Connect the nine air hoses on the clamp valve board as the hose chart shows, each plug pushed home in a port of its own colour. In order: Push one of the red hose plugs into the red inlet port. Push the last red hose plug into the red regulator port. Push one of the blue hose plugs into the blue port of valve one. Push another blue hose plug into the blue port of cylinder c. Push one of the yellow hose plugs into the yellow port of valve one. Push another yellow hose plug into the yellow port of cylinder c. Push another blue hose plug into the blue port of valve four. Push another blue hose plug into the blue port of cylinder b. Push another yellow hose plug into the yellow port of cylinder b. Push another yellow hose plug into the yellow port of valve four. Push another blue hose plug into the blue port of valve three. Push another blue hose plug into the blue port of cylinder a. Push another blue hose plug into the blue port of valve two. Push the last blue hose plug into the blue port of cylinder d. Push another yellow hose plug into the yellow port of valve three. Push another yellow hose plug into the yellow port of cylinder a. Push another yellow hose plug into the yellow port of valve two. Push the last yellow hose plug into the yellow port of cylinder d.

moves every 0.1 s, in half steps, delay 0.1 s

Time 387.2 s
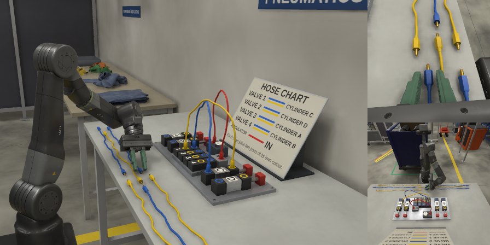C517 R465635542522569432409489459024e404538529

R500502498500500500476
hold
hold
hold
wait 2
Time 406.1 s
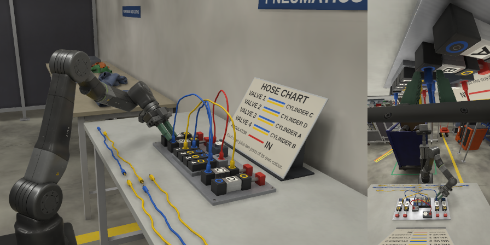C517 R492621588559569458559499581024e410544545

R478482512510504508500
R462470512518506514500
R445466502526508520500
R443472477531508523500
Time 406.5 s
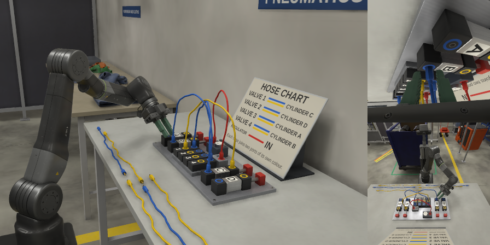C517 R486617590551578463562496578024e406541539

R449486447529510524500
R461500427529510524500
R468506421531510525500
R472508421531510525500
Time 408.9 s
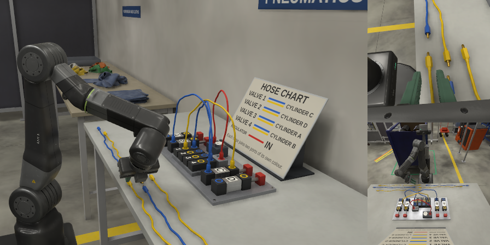C517 R463626509473570566592500538024e405535500

hold
hold
R500502502
R501502504
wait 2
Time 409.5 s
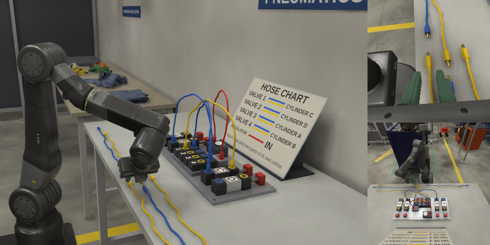C517 R463627509473570566592500538024e405535500

hold
R486510528498496500500
R476522553498494499500
R478530551
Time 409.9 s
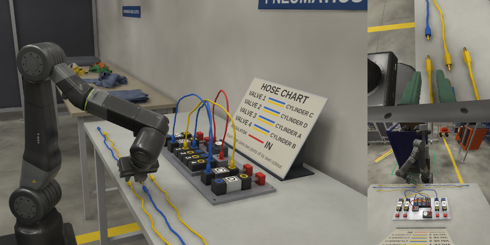C517 R461629515471571564591500541024e404535501

R485532531
R493530514
R499524504
R500512500
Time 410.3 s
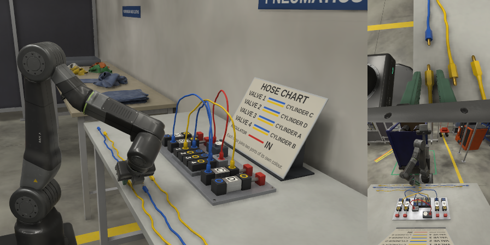C517 R459635519471571564591500541024e405535502

hold
hold
R498502500498500500476
hold
hold
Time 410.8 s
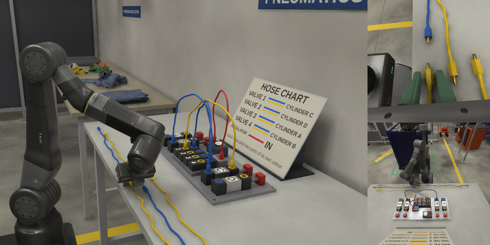C517 R459636519471571564591500541024e405535502

hold
hold
hold
hold
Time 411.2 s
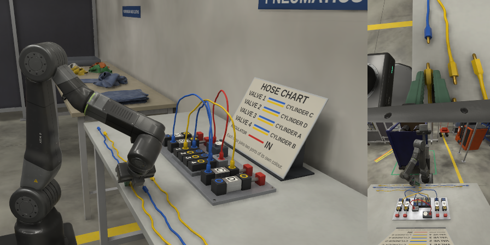C517 R459636519471571564591500541013e405535502

hold
R500482508497498497500
R502462518492496492500
R505450538484494485500
R508448558478490479500
R513452575475488475500
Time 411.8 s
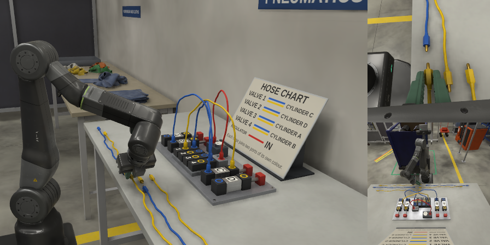C517 R460628525475579556590497544013e393534504

R517456584475488473500
R519462590477488473500
R521466592477488475500
R521472592475488475500
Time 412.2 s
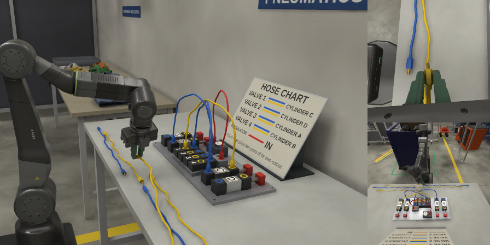C517 R464619544488592537583489554013e386534502

R523474593475488475500
R525474593477488473500
R525476593475488473500
R527478592475488475500
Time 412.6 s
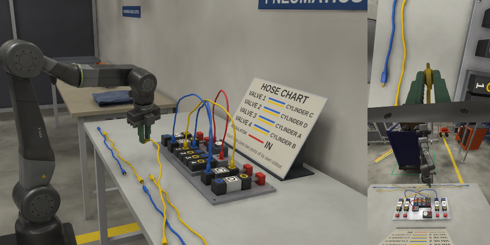C517 R469613564504598518575485564013e392534507

R531478591475488475500
R535478588477488475500
R539478587477488473500
R547478581475488473500
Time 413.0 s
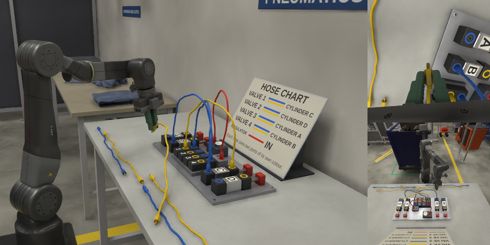C517 R476608584521598500566485574013e400536522

R556480575475488475500
R569490561475488475500
R581502543475488473500
R587520519475488473500
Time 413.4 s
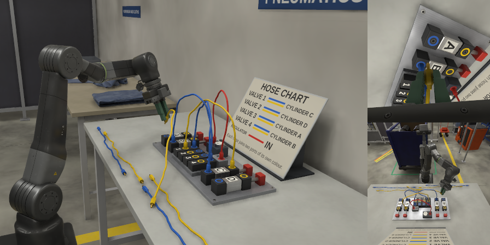C517 R490605600540590484557489582013e410543540

R586534499475486473500
R574540483475486473500
R560538477475488475500
R546532478481492482500
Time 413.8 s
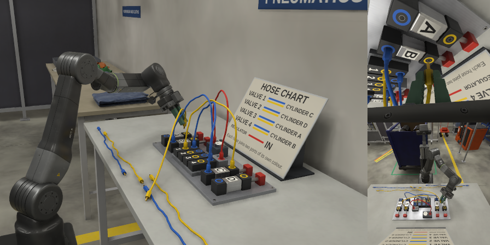C517 R507612600558576473547495588013e416548548

R531524482489494488500
R514512488
hold
R501500496
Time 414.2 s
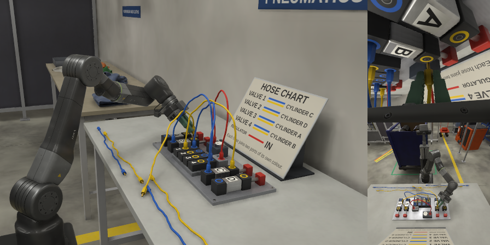C517 R513616598565570470543499590013e418549549

hold
hold
hold
R497496497
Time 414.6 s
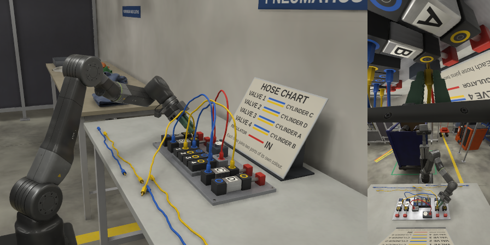C517 R513617598565570470543499590013e418549549

R497496495
hold
hold
hold
